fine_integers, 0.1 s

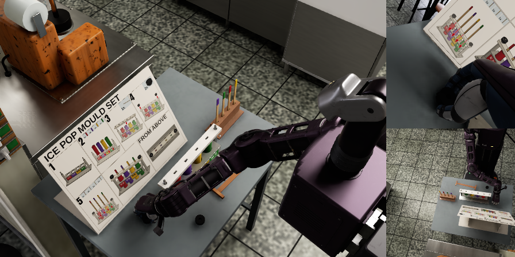R 451 197 17, 0 0 -100, 97 25 0, 26, tips 13 20 104, 18 60 105, 4 57 105, -11 54 102, -23 55 92. Base. Camera -35 510 1220, 41 -44 -80, -72 -69 1
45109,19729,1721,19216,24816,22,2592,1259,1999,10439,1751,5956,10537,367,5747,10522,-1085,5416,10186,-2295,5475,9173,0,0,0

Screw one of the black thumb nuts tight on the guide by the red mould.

45182,19725,3925,18548,25327,25,978,1257,2710,10332,1750,5602,10479,372,5642,10482,-1085,5297,10186,-2286,5485,9170,15,-23,-1
